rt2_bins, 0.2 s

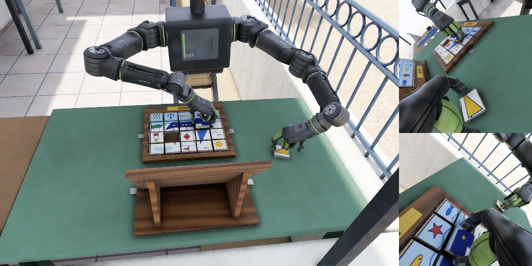R 392 -66 32, 0 -1 -100, 1 100 -1, 51, tips 15 12 124, 24 78 125, 7 79 125, -10 43 56, -22 42 51. L 561 238 26, -1 -1 -100, 27 96 -1, 79, tips 15 0 124, 23 -94 125, 6 -94 125, -10 -40 66, -22 -39 59. Base. Camera 1236 -197 793, -71 10 -70, 11 99 3

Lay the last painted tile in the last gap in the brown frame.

0 127 128 129 128 128 128 160 128 128 128 128 128 128 128 128 128 128 128 128 128 128 128 128 128 128 128 128 128 46 128 128 128 128 128 128 128 128 128 128 128 128 128 128 128 128 128 128
